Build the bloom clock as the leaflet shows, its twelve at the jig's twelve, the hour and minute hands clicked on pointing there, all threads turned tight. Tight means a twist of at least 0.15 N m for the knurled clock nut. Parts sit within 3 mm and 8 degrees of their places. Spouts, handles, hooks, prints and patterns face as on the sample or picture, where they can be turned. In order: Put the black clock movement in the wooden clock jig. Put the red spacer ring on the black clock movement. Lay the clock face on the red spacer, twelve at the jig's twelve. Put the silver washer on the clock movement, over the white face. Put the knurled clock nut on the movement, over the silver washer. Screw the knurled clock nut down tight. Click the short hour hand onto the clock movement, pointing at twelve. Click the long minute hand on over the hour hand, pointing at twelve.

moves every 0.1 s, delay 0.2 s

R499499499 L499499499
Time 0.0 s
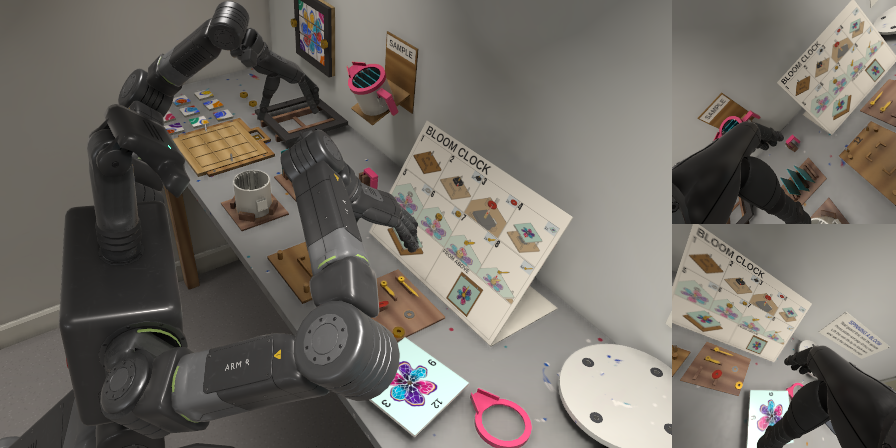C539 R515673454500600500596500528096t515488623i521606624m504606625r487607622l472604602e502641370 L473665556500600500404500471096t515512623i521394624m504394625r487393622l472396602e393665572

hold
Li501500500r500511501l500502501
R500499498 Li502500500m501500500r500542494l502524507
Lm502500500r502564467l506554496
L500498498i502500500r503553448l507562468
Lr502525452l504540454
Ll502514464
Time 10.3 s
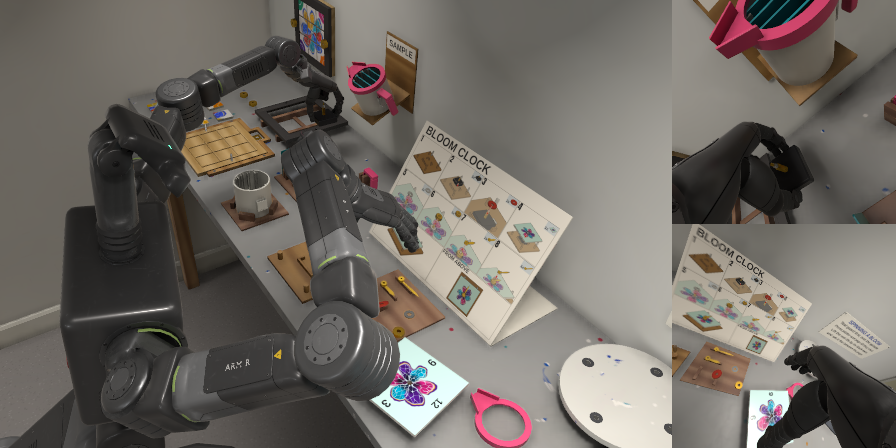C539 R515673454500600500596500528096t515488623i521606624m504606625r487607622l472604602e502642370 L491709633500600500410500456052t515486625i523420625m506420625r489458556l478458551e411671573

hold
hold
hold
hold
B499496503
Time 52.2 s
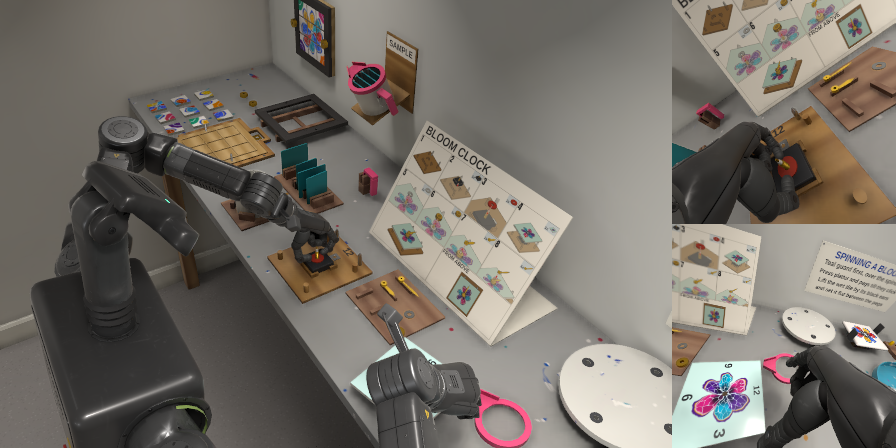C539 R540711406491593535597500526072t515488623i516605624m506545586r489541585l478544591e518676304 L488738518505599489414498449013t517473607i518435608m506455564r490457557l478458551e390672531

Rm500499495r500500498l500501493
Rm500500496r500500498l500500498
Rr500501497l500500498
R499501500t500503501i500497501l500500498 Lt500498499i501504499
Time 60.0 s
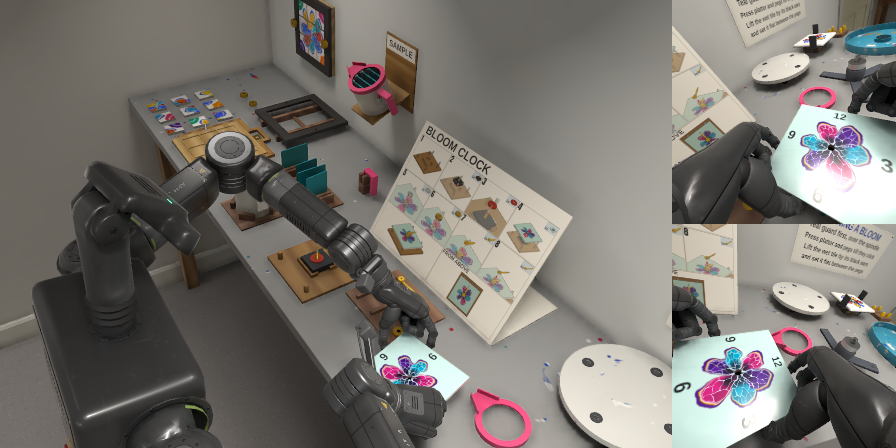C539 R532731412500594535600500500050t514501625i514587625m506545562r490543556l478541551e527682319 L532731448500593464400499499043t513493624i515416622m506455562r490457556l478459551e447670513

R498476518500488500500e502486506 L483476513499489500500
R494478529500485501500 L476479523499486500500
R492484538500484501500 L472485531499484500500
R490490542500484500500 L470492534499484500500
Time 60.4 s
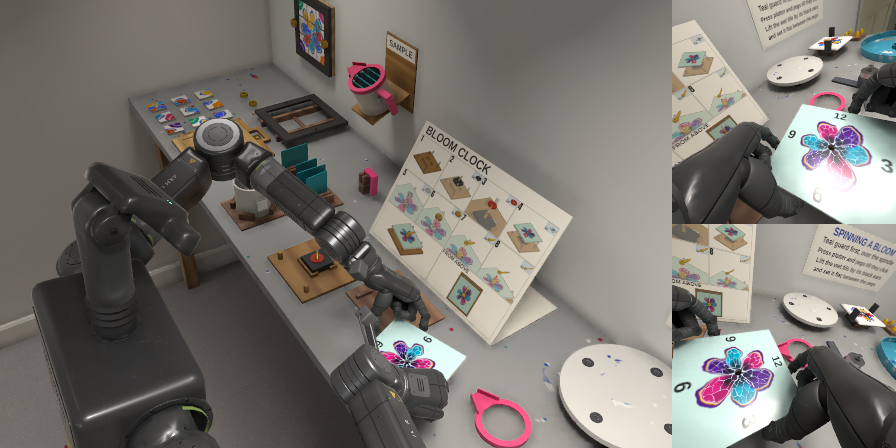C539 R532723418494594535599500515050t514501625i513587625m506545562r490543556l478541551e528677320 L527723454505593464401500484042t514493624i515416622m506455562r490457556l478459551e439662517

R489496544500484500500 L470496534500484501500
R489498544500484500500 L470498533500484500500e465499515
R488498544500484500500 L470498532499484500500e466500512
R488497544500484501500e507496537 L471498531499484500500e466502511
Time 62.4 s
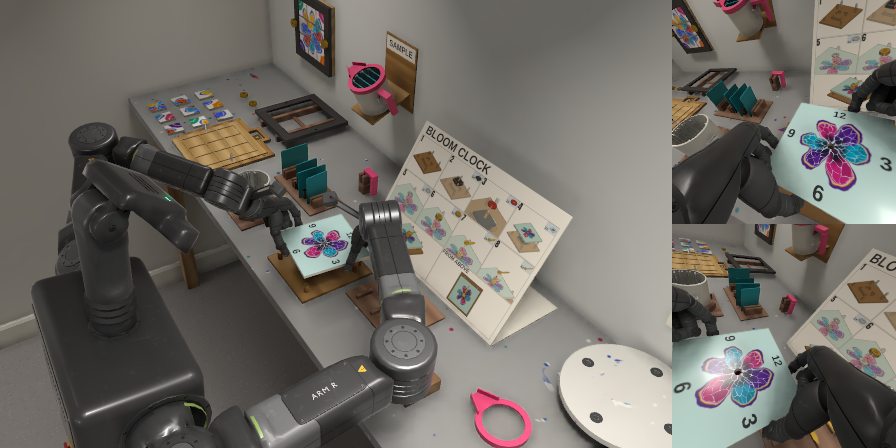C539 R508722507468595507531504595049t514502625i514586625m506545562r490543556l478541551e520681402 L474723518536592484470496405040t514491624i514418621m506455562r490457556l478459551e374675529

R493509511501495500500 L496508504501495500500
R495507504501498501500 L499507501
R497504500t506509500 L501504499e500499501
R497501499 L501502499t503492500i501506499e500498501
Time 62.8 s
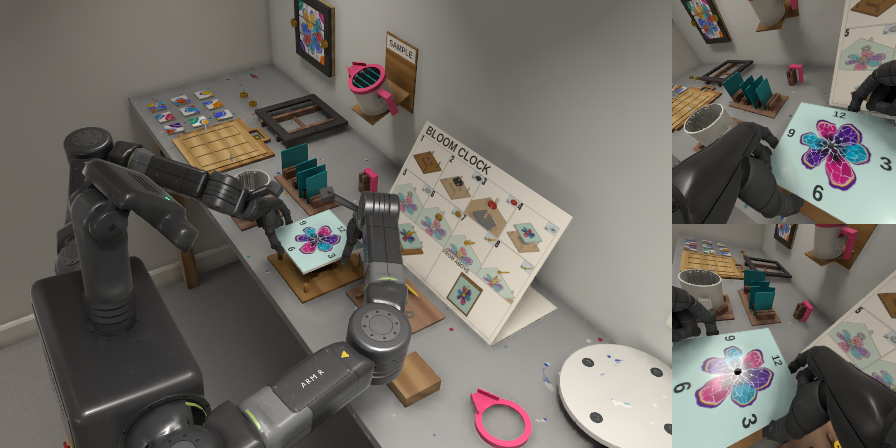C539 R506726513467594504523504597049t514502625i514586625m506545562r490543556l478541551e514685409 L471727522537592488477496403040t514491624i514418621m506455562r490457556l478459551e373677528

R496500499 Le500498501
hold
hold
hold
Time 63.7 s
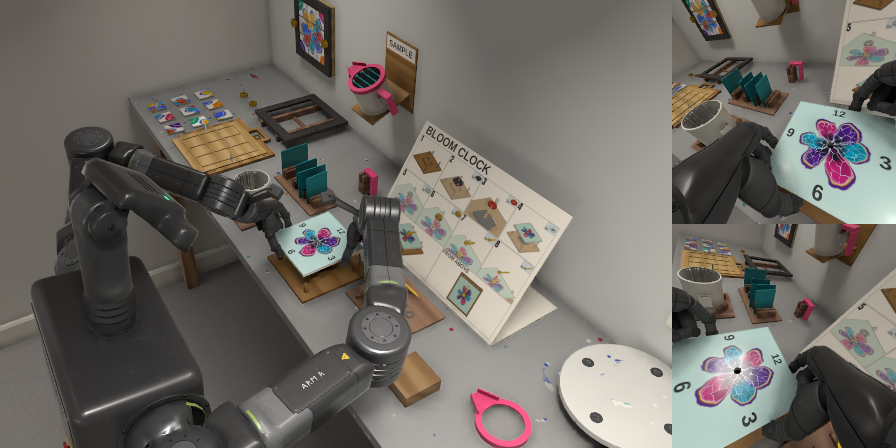C539 R506727513467594503523505597047t515504625i514585625m506545562r490543556l478541551e514685409 L471728521536592486477494403039t514490624i514418620m506455562r490457556l478459551e373676528

R496500498 L501498497
R496501498 L501500497
R497503498t504510500i501494495 L501502498
R497505499 L501505498
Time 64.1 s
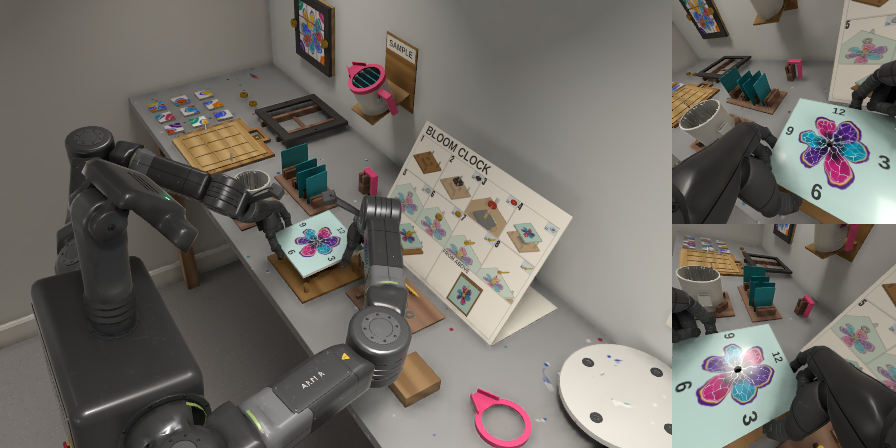C539 R506728512466594503524506597042t515506625i515581622m506545562r490543556l478541551e514686408 L471729521535592486477494403037t513489624i514420620m506455562r490457556l478459551e373676528

R497507499 L501506498500500500500
R497508499t503510500i500496497 L501507498
R497508499e499502502 L501507498
R497508499 L501508498
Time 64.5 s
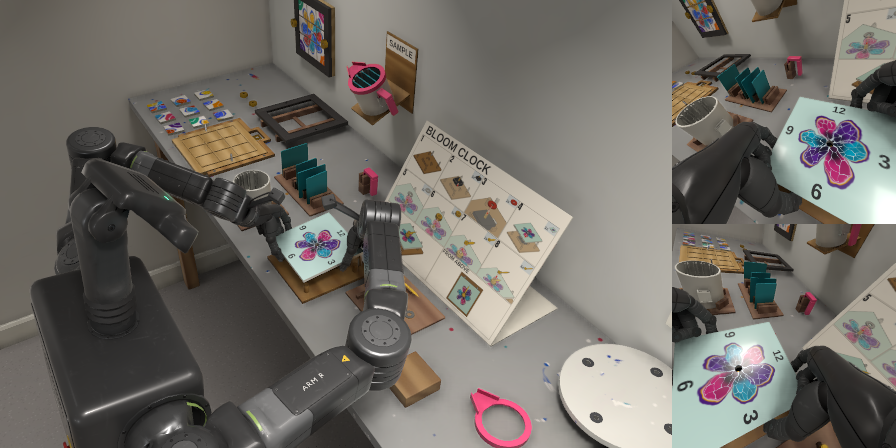C539 R506732512466594502524506597040t515508625i515579617m506545562r490543556l478541551e514688408 L471732521535592486477494403036t513489624i515420620m506455562r490457556l478459551e374677529

R498508500t504507500i501497499 L501508498
R497507500t504505500i501498499 L501507497
R497509499t503502500i501499499m500500501 L502508497
R497504500t501501500i501499498 L502504499
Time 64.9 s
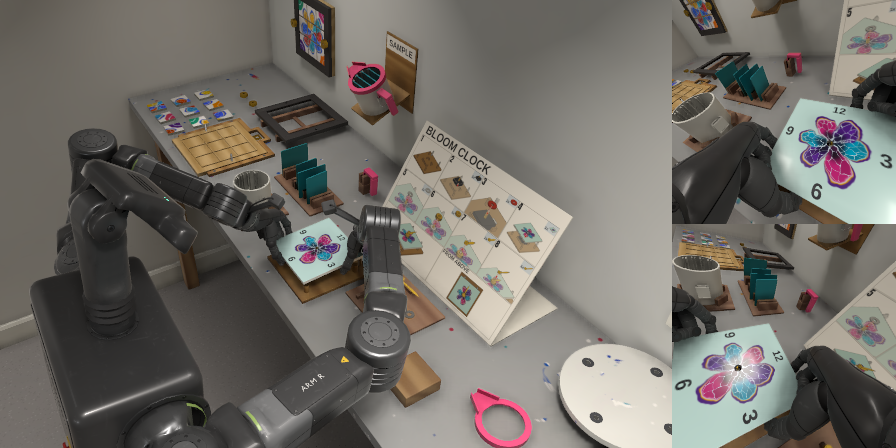C539 R506735512466594502524506597037t515510625i515578617m506545562r490543556l478541551e514689409 L471736521535593486477494403035t514488624i515421620m506455562r490457556l478459551e374678529

R497502499t501500500i501500498m500499502r500499501l500500501 L501501498
R496500499t501500500i501501499m500499503r500499502l501500502 L501499498
R497500499t501499500m500499504r500499503l501499503 L502499498
Rt501498500i500501499m500500504r500499503
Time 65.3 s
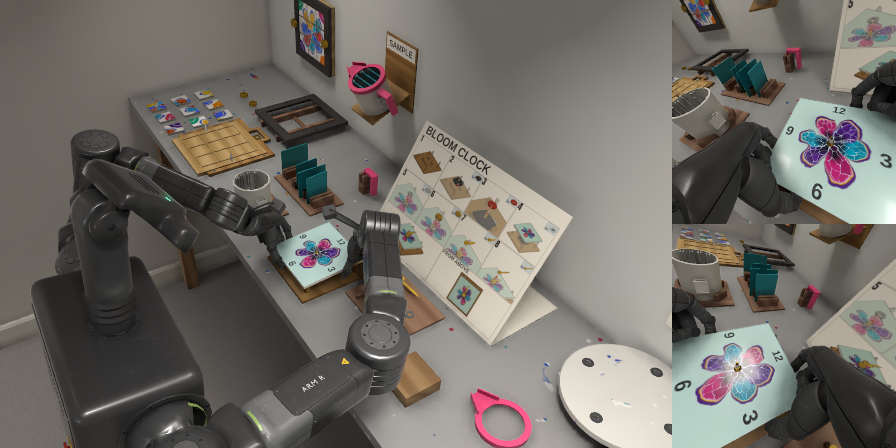C539 R506737512466594503524506597038t514509624i515580615m506544563r490542557l478541552e514690408 L471737521535592485477494403035t514488624i515421620m506455562r490457556l478459551e375678529

Rm500500505r500499503l500499503
Rt501498500i500501499r500499503
R497499499m500500504r500499503l500499502
Rt501499500m500500504l501499502
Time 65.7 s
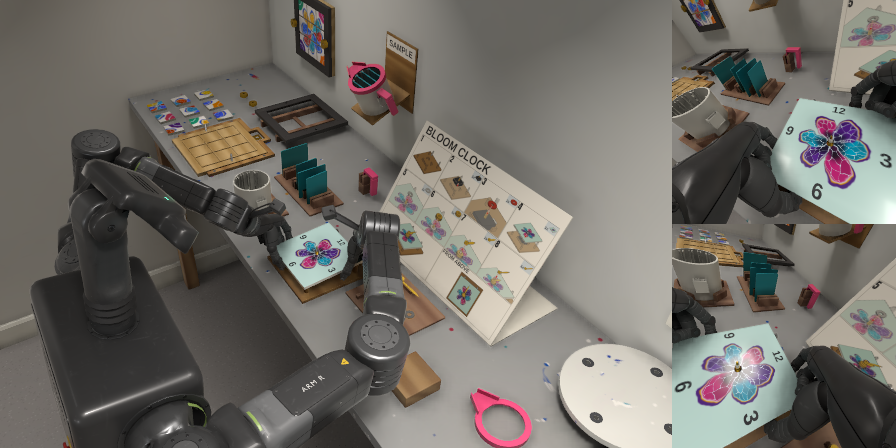C539 R506737512466594503525506597041t514506624i514582615m506544568r490541561l478540555e514690409 L471738521535592486477494403035t514488624i515421620m506455562r490457556l478459551e375678529

R497499499500499500500m500500501l500500501 Lt502498500i501501500
Rt500501500m500500498r500501499l500501499 Lt501500500i500500501
Rt499500501i500500502m500500498r500500498 Lt500501500i500499502
Rt500499501i500502504r500500498 Lt501501500i500499503
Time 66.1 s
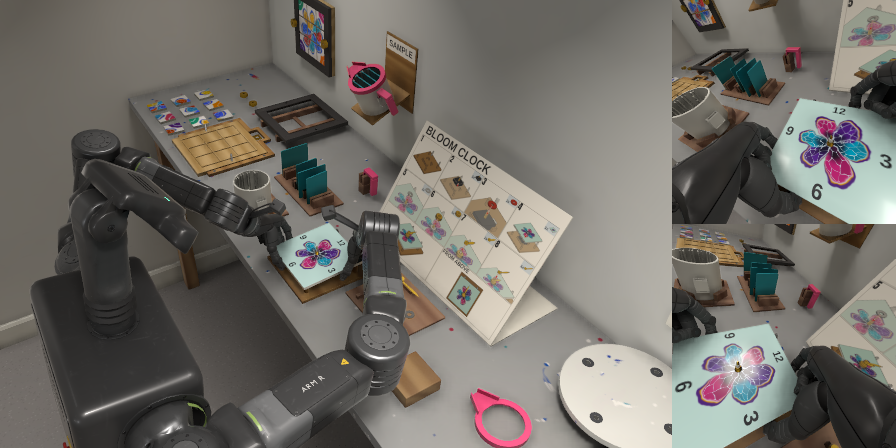C539 R506737512466594502524506597043t514505624i514582615m506544569r490541562l478540556e514690409 L471738521535592486477494403036t513489624i515420620m506455562r490457556l478459551e375678529

R500497498t500499501i500502505r500500499 L499497499t501502501i500498505
R504495497t501498500i500502505 L495495499t501503501i500498504
R506489496t501492500i501508508m500500502r500500502l500500501 L493489499t502512501i501488503m500501504r500500503l500501502
R505482496t501488499i502513506m500500504l501499503 L493481499t502515499i501484500m500502507r500501504l500502505
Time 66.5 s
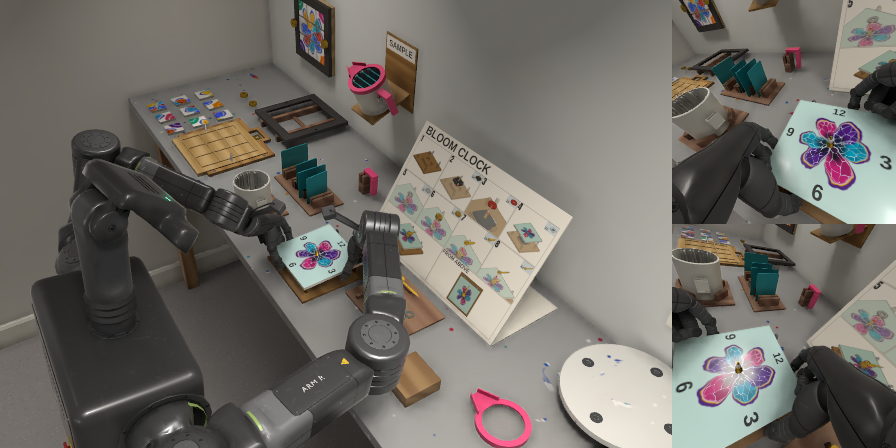C539 R506736512465594502524506597047t513503625i514586620m506543568r490541561l478540555e514690409 L470737521535592485477494403041t513492625i514416625m506455562r490457556l478459551e374678529

R503479497t501491499i502511503m500500505r500500503 L495479499t502511499i502484499m500501508r500503505l500501504
R501483498t501498499i501504499m500500504l501499503 L498482499t501504499i501494499m500501507r500502505
R500488499t501502500m500500503r500500502 L500488499i500501500m500500505r500500504l501500502
R500493499r500500502 L500493500i500503500r500499504
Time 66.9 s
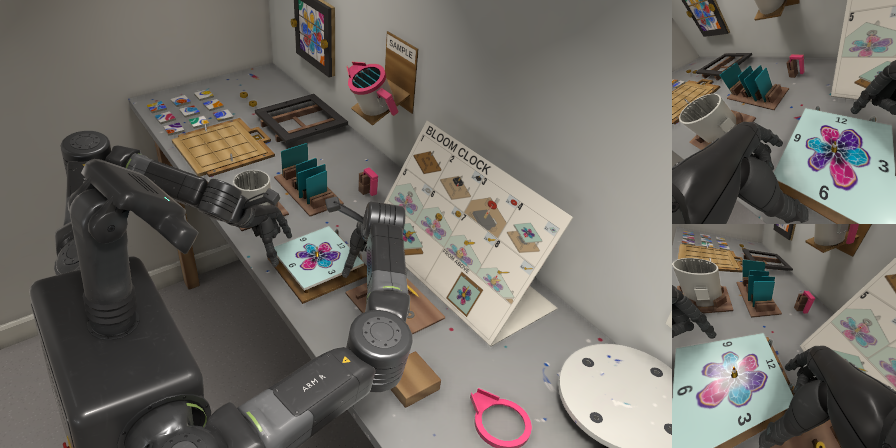C539 R508729512466594502524506597063t514493624i515599626m506543573r490541564l479539558e515687408 L468730521535592485477494403062t515505624i515399625m506457571r490460561l478460556e371678528

R500496499i500501500 L500496499m500499502r500500502l500500502
Lr500500502l500500502
R499498498 Li500499500r500501501
hold
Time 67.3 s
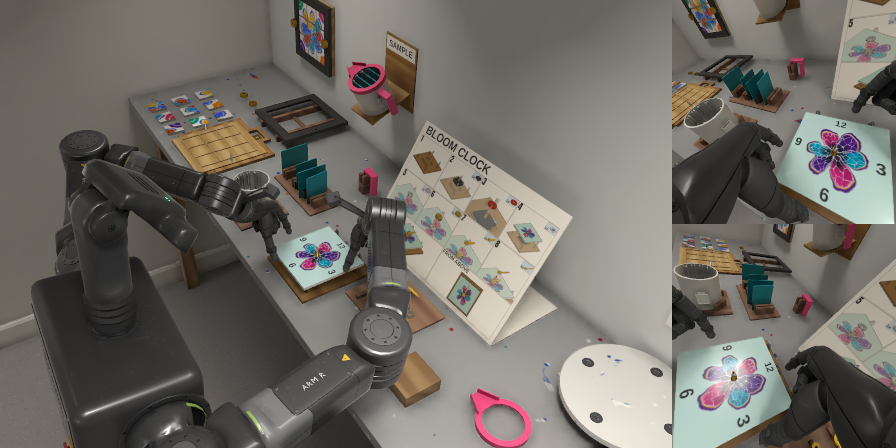C539 R508728512466594502524506597061t515495625i515599625m506543574r490541565l479539559e515686408 L469728521535592485477494403060t515505624i515402625m506456574r490459565l478460558e371678528

hold
Ll501501501
hold
R500499498
R500499497 L500499498
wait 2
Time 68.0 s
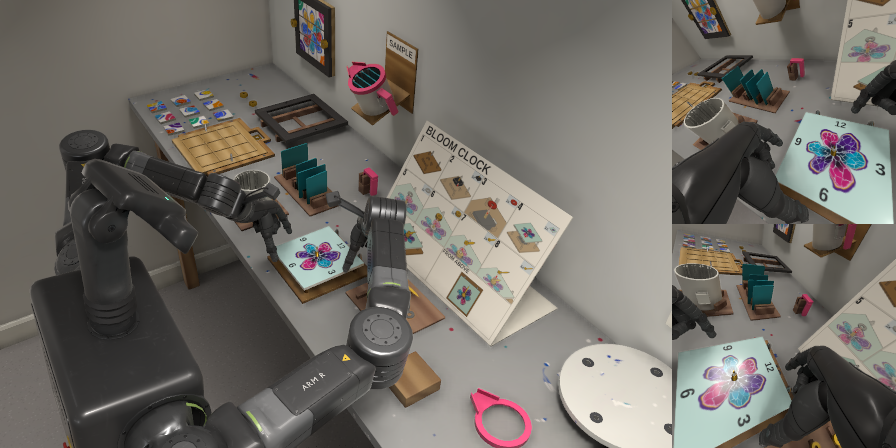C539 R508728511466594502524506597061t515495625i515599625m506543574r490541565l479539559e515686408 L469728521535592485477494403061t515505624i515401625m506456574r490460566l479461560e371678528

hold
R500493498 L501495498500501500500t500495500i500506500
R500486497500501499500 L503491497500502501500t500491499i500511496
R501473494500502498500e504481496 L508489494501504501500t500488493i500511493e508491502
R502464489500503497500 L513490490501506501500t500488488i500511487
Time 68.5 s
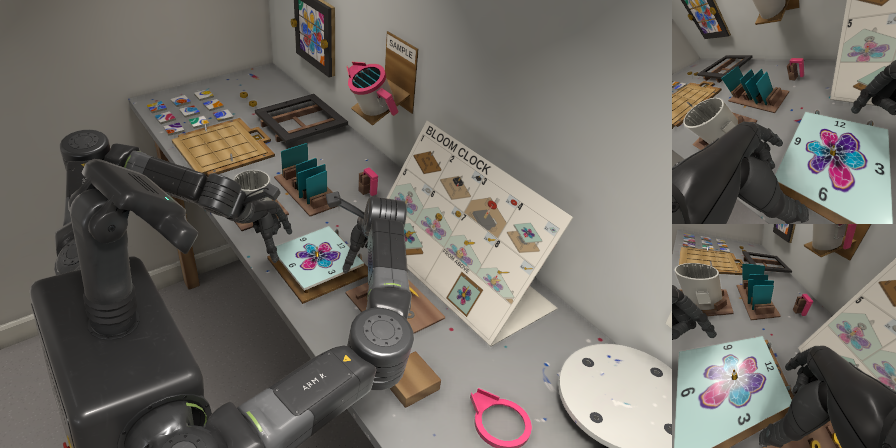C539 R508726511466594502524506597061t515495625i515599625m506543574r490541565l479539559e515684408 L469728521535592485476493403057t515502625i515405626m506456574r490460566l479461560e371677528

R506460476500504496500 L520491486502508502500t501489483i501511485
R509464463500504496500 L526494482502510503500t501491487i501511489
R513476452499505496500 L531498479502511503500t501488493i501510495
R514488447499505496500e524487451 L534501477502512502500t500495498i500502500m500500499l500500499
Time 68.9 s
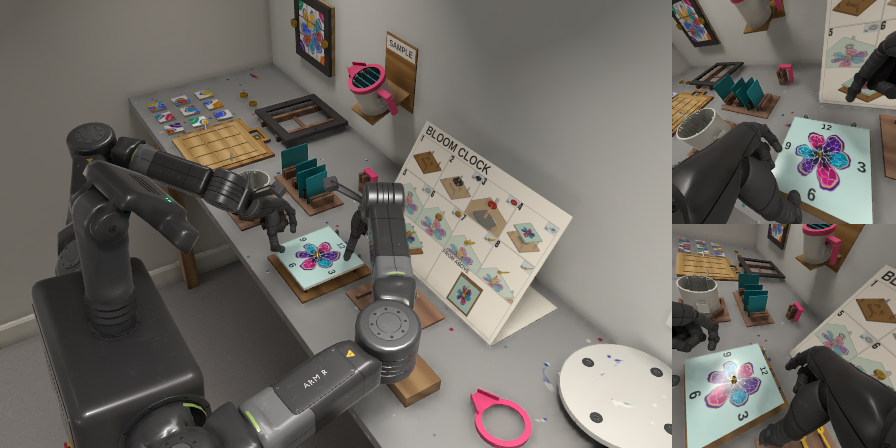C539 R510713505471596504529505596061t515495625i515599625m506543574r490541565l479539559e522675399 L475724517531594484467495406033t516486611i516422610m506456574r490460566l479461560e381672530

R514496445499504496500e521489449 L535503477503513502500i500502500m500501500l500499500
R514497445499504496500 L536503476503514502500t500499500i500502500l500500501
R514498444499504496500 L536504476503514503500t500498499m500500501l500500501e544488496
R514498444498504495500 L536505476503513502500t500497500
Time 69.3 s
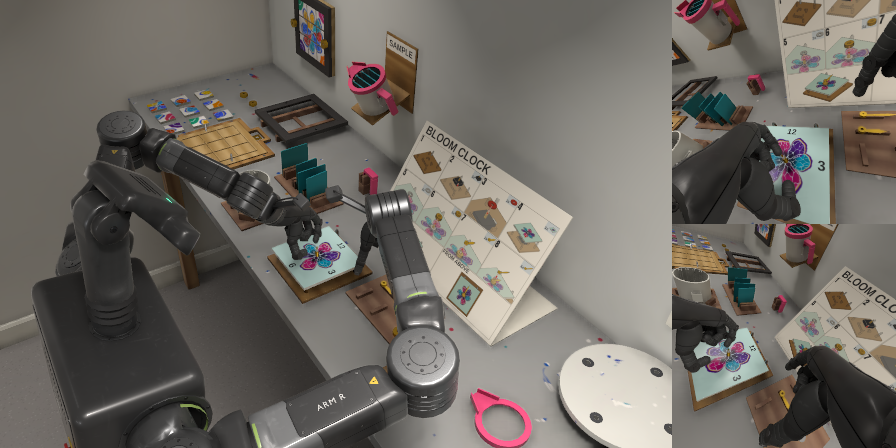C539 R516708484477597505535504593061t515495625i515599625m506543574r490541565l479539559e531670377 L489725508524595482451496413023t516479607i516427608m506457574r490460566l479461559e398667530

R515497444498504495500 L535504476503513502500t500496499i501506498m500500499l500500499
R514498444498504496500 L535505476503513502500t501490497i502512495m500500497r500500498l500500497
R515497445499504496500e500497448 L536504476504513502500t500500499i500501499m499500500r500500501l501500500e540496490
R514497445498504496500 L536504476504513501500t500502501i499495502m500500501r500500501l500500501e539496487
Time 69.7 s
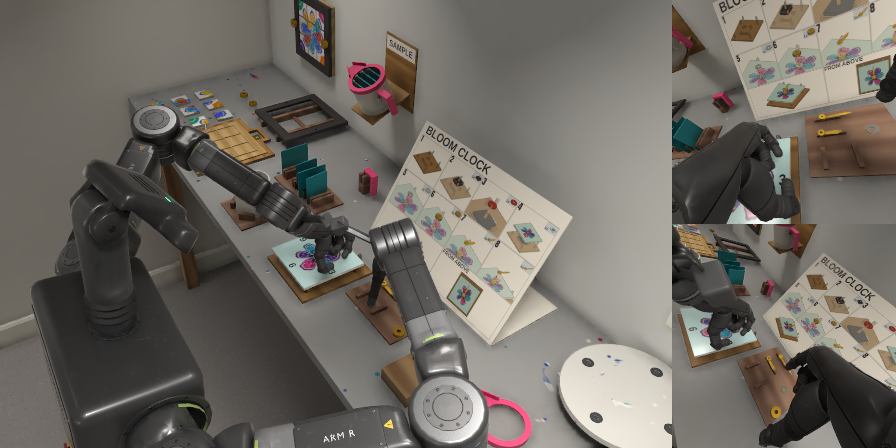C539 R523708461484599505542503591061t515495625i515599625m506543574r490541565l479539559e534669356 L504728498517597482435497424016t516476606i517432607m506457574r490460566l479461559e415664527

R514497445498504496500 L535504476504513501500t500505502m500500502e536497486
R514497445498504496500 L534504477503513501500e535501485
R514498445498505496500 L533505478503513501500i500499500e534504484
R514498446498505496500 L531505479503512500500e531505484
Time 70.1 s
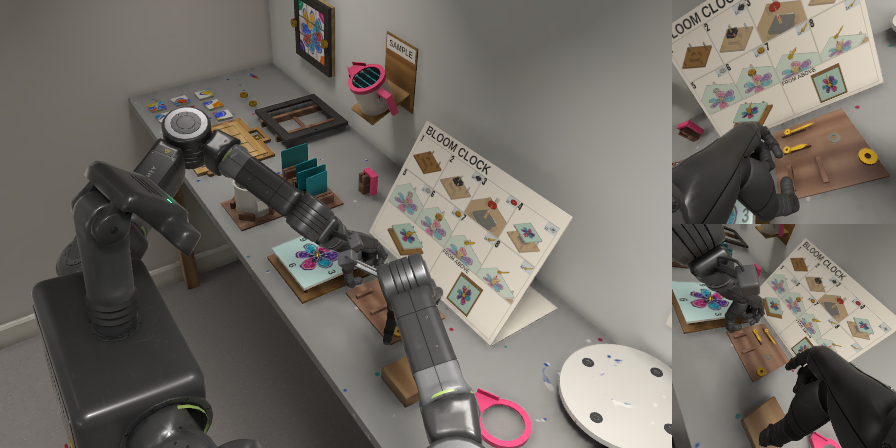C539 R529707438490599504547501588061t515495625i515599625m506543574r490541565l479539559e531668334 L519730489511598484422499437017t517476606i517430608m506457574r490460566l478461560e431663521

R514497447498504496500 L527505482503510500500e526503485
R513498449498504496500 L522506485503508500500
R511500454498504496500 L516507489502507500500
R509503462498503497500 L512507492501505500500
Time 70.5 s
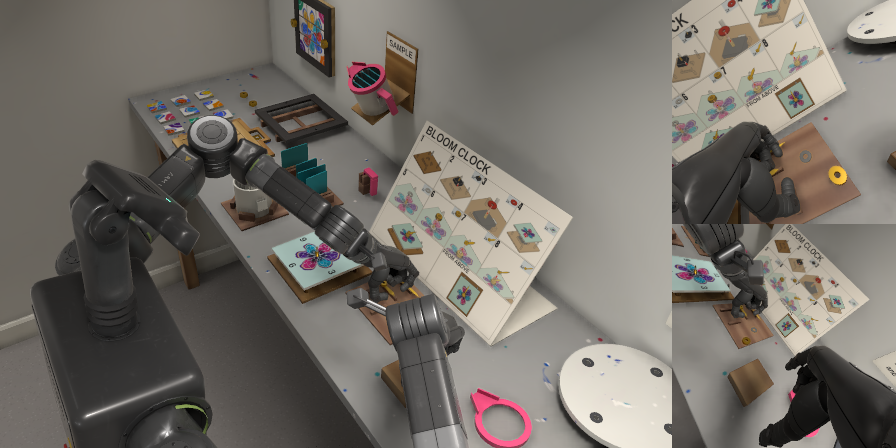C539 R536707413497600502554500584061t515495625i515599625m506543574r490541565l479539559e524671314 L532733480507599488412500452018t517476606i517430608m506457574r490460566l478461560e442664515

R506506475498502498500 L507507496
R503508486 L504506498500501499500
R501507494 L501505500
R500504499
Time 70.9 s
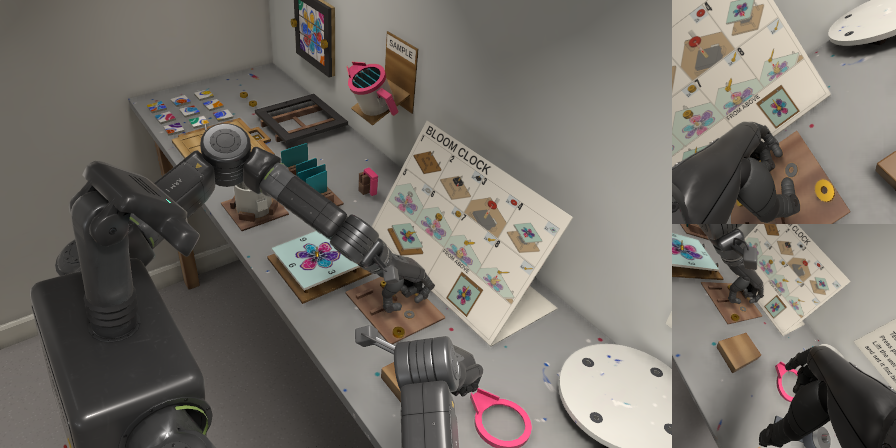C539 R539709402500600500556500583061t515495625i515599625m506543574r490541565l479539559e518675304 L536736477506599488410500456018t517476606i517430608m506457574r490460566l478461560e446667513

L498500500
hold
R498499500
L499499500
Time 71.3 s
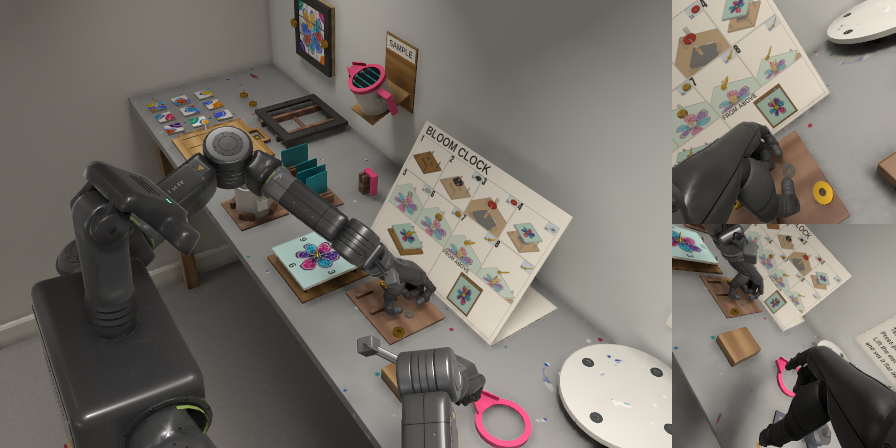C539 R540711401500600500556500583061t515495625i515599625m506543574r490541565l479539559e517675303 L537738477507599488410501456018t517476606i517430608m506457574r490460566l478461560e446668513

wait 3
R498499502 L498499501
L498499502
hold
hold
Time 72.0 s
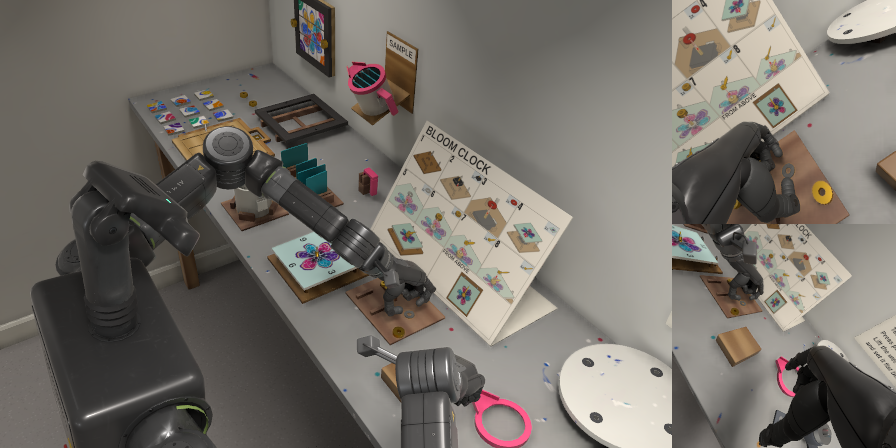C539 R540711401500600500556500583061t515495625i515599625m506543574r490541565l479539559e517675304 L536738477507599488410501456018t517476606i517430608m506457574r490460566l478461560e446668513

hold
L500503501
L502508502
L502511503
L501511502501500500500
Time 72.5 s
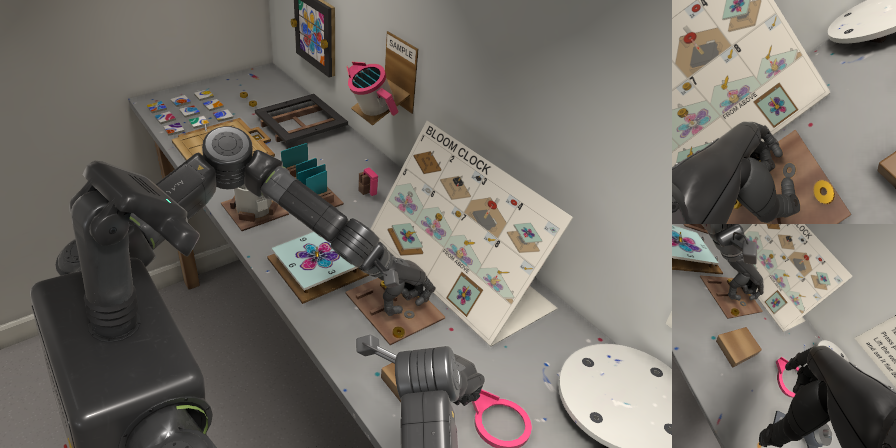C539 R540711401500600500556500583061t515495625i515599625m506543574r490541565l479539559e517675304 L537739478507599488410501456018t517476606i517430608m506457574r490460566l478461560e446669513

L499508501
L498504500
hold
L499500501
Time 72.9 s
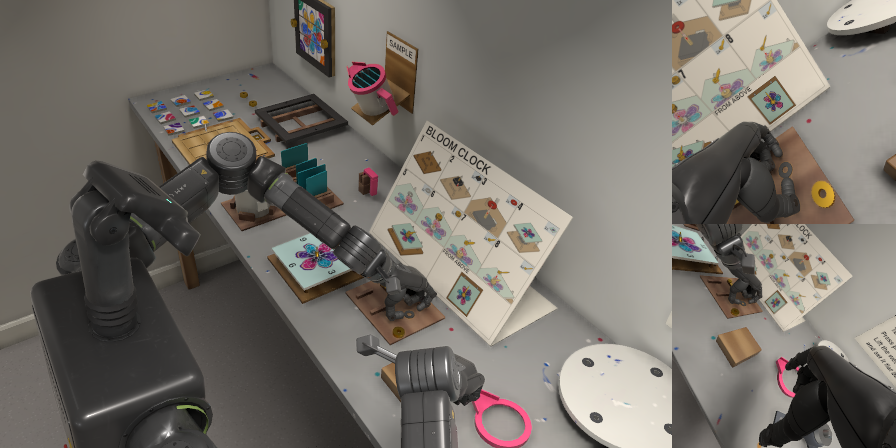C539 R540711401500600500556500583061t515495625i515599625m506543574r490541565l479539559e517675304 L538743478507599489410501456018t517476606i517430608m506457574r490460566l478461560e447671513

hold
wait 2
Lt501495500i501505500
hold
Li500505500
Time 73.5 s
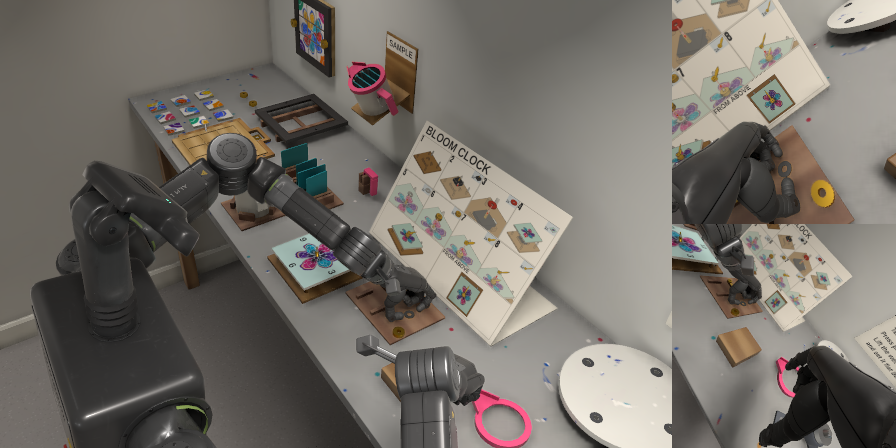C539 R540711401500600500556500583061t515495625i515599625m506543574r490541565l479539559e517675304 L537743479506599489410501456017t517476606i517431608m506457574r490460566l478461560e447671513

Li500505500
Li501505500
Lt500498500i501505500
Lt500497500i501505500
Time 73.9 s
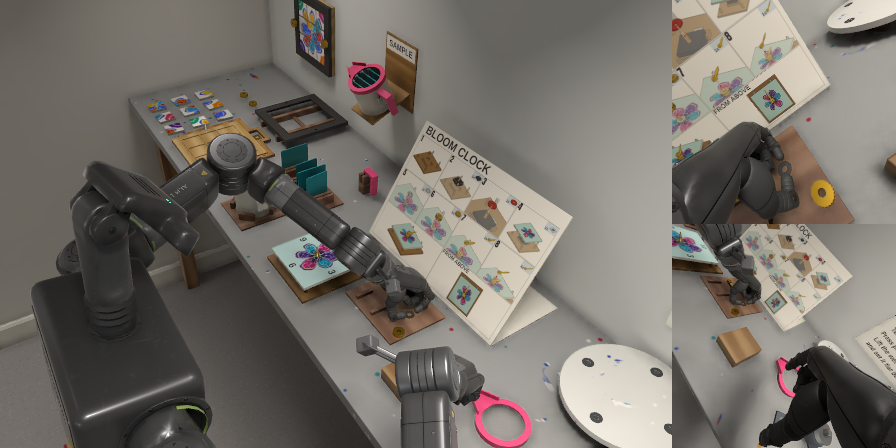C539 R540711401500600500556500583061t515495625i515599625m506543574r490541565l479539559e517675304 L537743479506599489410501456009t518471606i518437608m506457574r490460566l478461560e447671513

Li500503500
Lt500498499i500503499m500500499r500500499l501500499
Lt500496498i500505497m500500497r500500497l501500498
Lt500494497i501507496l501500497
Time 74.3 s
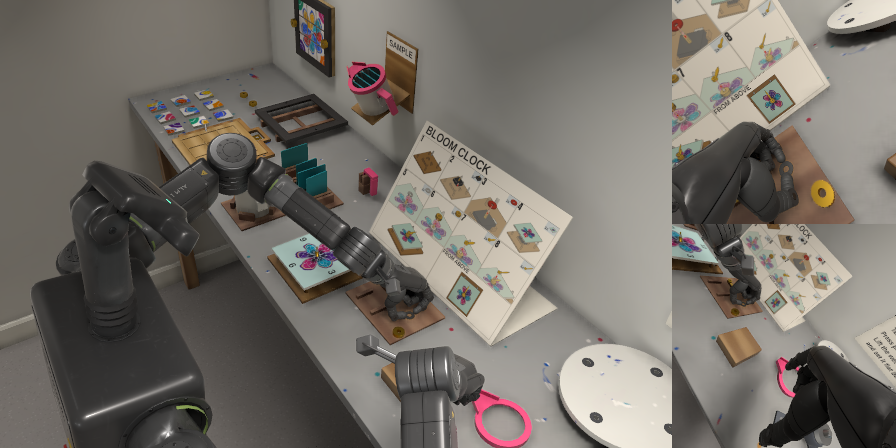C539 R540711401500600500556500583061t515495625i515599625m506543574r490541565l479539559e517675304 L538743479507599489410501456007t518470607i518439609m506457574r490460566l479461560e447671513

Lm500500497r500500497
L499498500m500500497r500500497l501500497
L499497500m500500497r500500497
L499494500e500494499
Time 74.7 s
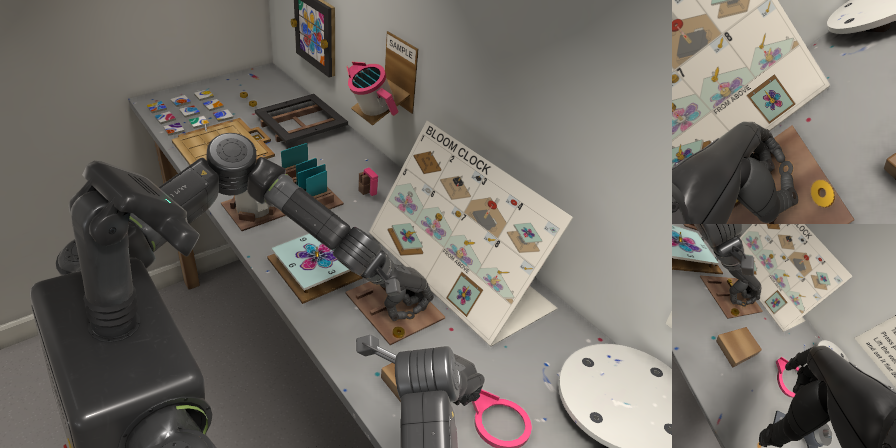C539 R540711401500600500556500583061t515495625i515599625m506543574r490541565l479539559e517675304 L537743479506599489410501456007t518470607i518439609m506457570r490460563l479461557e447671513

L498493500m500500497r500500497l500500498
L498493500
L499494501
L499495501m500500497r500499498l500499498
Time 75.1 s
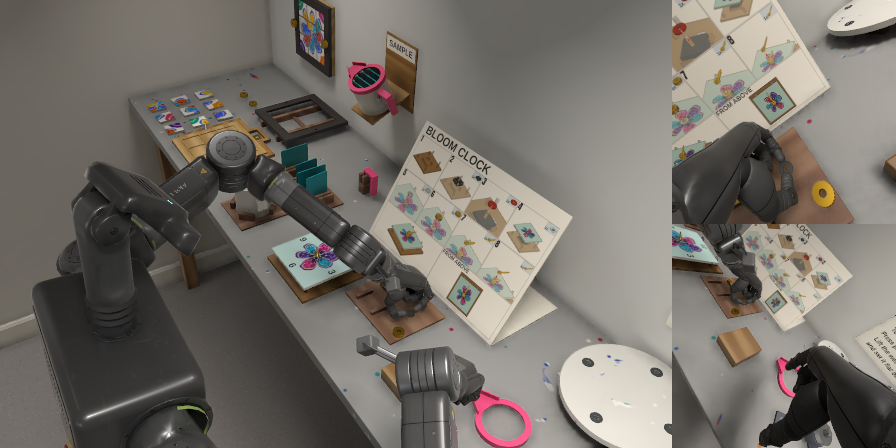C539 R540711401500600500556500583061t515495625i515599625m506543574r490541565l479539559e518676304 L537741478507599489410501456007t518470607i518439609m506456567r491460559l479461554e447669513

hold
L499498500
L499498500m500499498r499499499l500499499
hold
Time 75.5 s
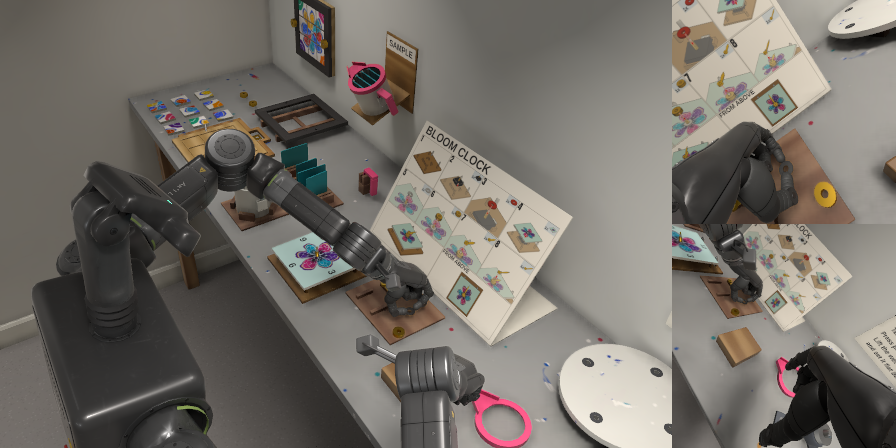C539 R540711401500600500556500583061t515495625i515599625m506543574r490541565l479539559e518676304 L537740479507599489410501456007t518470607i518439609m506456564r491460558l479460552e447669513

hold
Lr500499499l500499499
hold
L497495502
L493490505r500498499
L484486512
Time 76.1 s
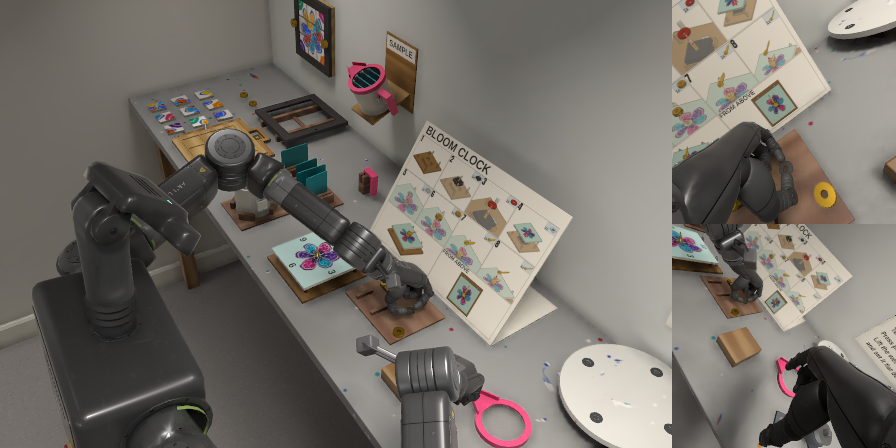C539 R540711401500600500556500583061t515495625i515599625m506543574r490541565l479539559e518676304 L537740479507599489410501456007t518470607i518439609m506455563r490458556l478458551e447668513

R498498501 L474484519500499500500
R498498501 L465485527499498500500e464489520
L460486532499498500500
L458488533500498500500
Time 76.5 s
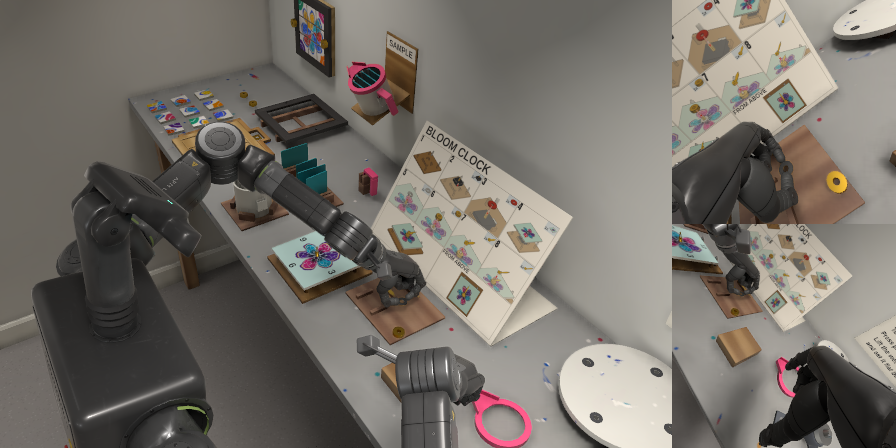C539 R540711401500600500556500583061t515495625i515599625m506543574r490541565l479539559e518675304 L530735484507599489411501455007t518470607i518439609m506455563r490457556l478458551e436665519

L457489533500498500500
L457488533500498501500e449498515
L457488534500498501500e448499512
L458488533500498500500e448502509
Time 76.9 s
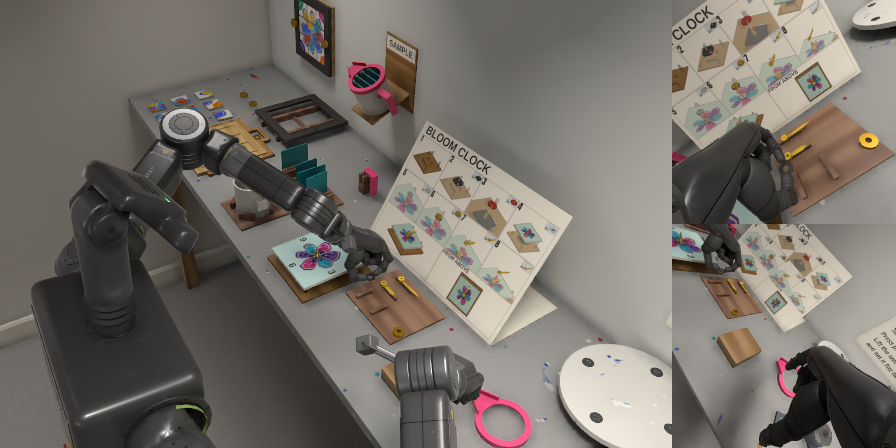C539 R540711401500600500556500583061t515495625i515599625m506543574r490541565l479539559e517675304 L513730498508599489412502453007t518470607i518439609m506455563r490457556l478458551e416664527

L459490531500498500500e449505506
L464492528500498500500
L469498523
L479502515500499501500
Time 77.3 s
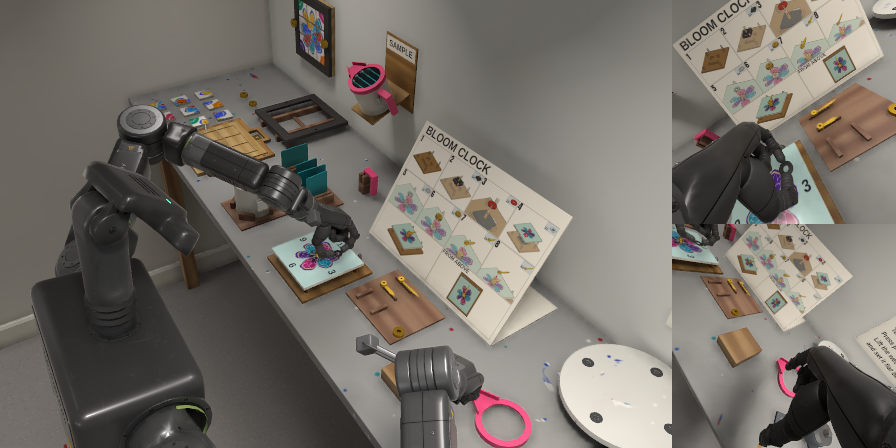C539 R540711401500600500556500583061t515495625i515599625m506543574r490541565l479539559e518676304 L496726511508599489413502450007t518470607i518439609m506455563r490457556l478458551e395666530

L488506509
L495506503
L498504501
hold
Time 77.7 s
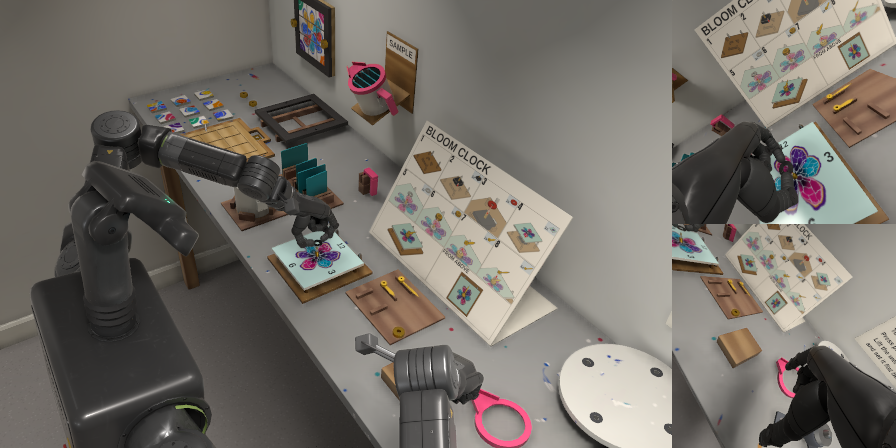C539 R539710401500600500556500583061t515495625i515599625m506543574r490541565l479539559e518676304 L489727517508599489414501449007t518470607i518439609m506455563r490457556l478458551e388669530

hold
L500499500
hold
hold
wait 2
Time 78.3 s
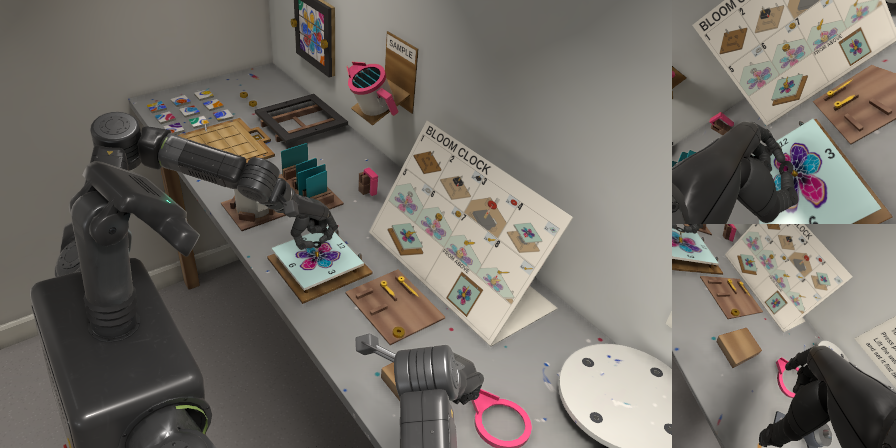C539 R539711401500600500556500583061t515495625i515599625m506543574r490541565l479539559e518676304 L489728517507599489414501449007t518470607i518439609m506455563r490457556l478458551e388669530

L500499499
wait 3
L499500499
L499501499
Lt499495496
L500501499
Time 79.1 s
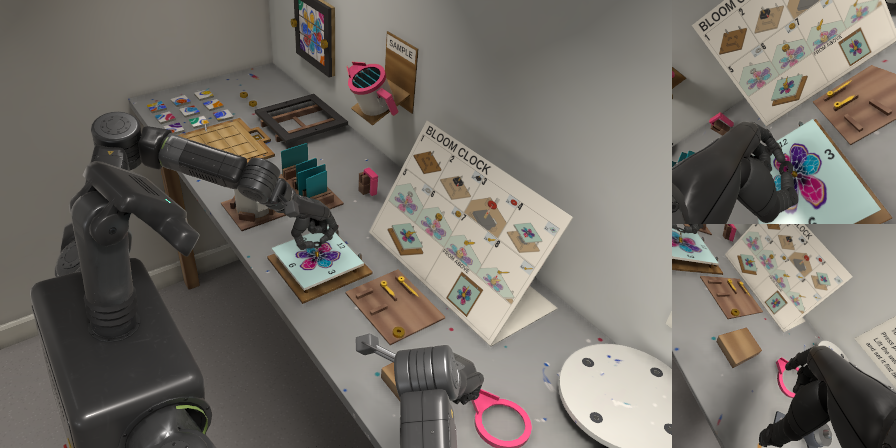C539 R539711401500600500556500583061t515495625i515599625m506543574r490541565l479539559e518676304 L489728517507599489414501449007t518470607i518439609m506455563r490457556l478458551e388669530

L500502499
L499504500
L499508500
L499511500
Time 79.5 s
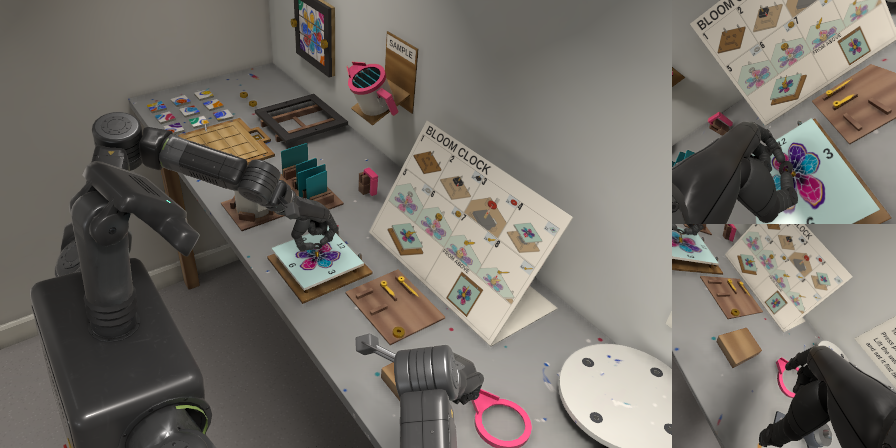C539 R539711401500600500556500583061t515495625i515599625m506543574r490541565l479539559e518676304 L489729517507599489414501449007t518469607i518439609m506455563r490457556l478458551e388669530

L499510499
L499507499
L500505499
L500504499
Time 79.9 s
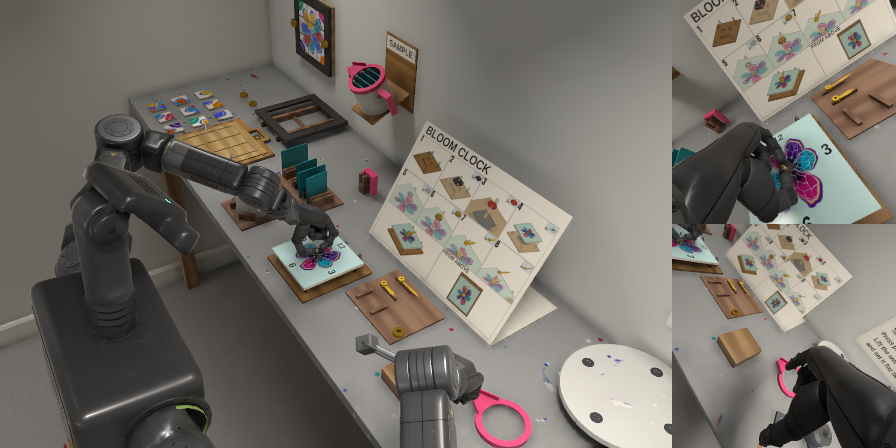C539 R539711402500600500556500583061t515495625i515599625m506543574r490541565l479539559e518676304 L489734517507599489414501449007t517469607i518438609m506455563r490457556l478458551e389671531

hold
L499501499t499497497i502507496
Lt499499498i501505497r500500501
Lt499500499i501504498m500500502r500501502l501501502
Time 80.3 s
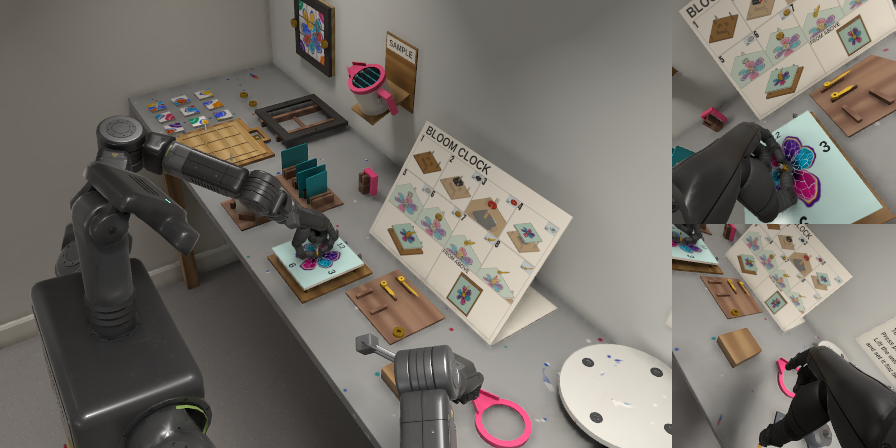C539 R539710402500600500556500583061t515495625i515599625m506543574r490541565l479539559e518676304 L489735517507599489414501449007t517469607i518438609m506455563r490457556l478458551e389671531

Lm500500503
Li501505498r500501502
Lm500500502l500500502
R500497498 Li500502499m500501500l500500501
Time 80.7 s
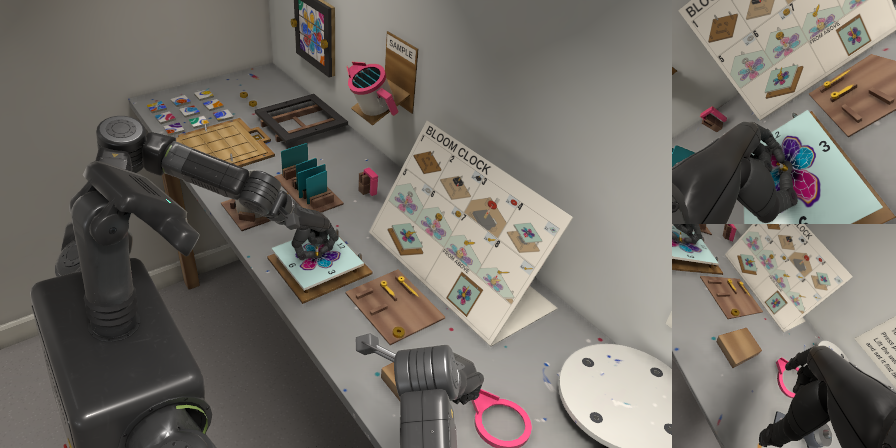C539 R540711402500600500556500583061t515495625i515599625m506543574r490541565l479539559e518676304 L489736517507599489414501449008t517470606i518439608m506456565r490458557l479459552e389671531

R501494496 Li500499500m500500499r500500499l500500499
R504493492 Lt500501500l500500499
R507494486 Lt500502500i500498500
R508498484 L500495500t500503500i500497500
